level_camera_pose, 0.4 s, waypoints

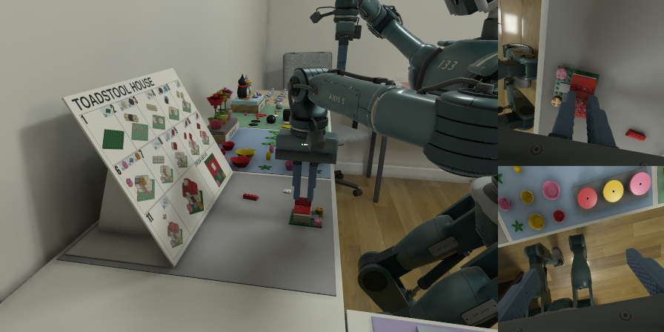R 266 106 1120, 0 100 0, 20 0 98, 110. L 111 304 673, 0 100 1, -98 0 22, 15. Base. Camera 363, 0 35 94, 100 -1 0
R566527530500600500520500598110 L528576418500600501402500522015 B500500500

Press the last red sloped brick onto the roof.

R567526530 L521573425500600501403500526041
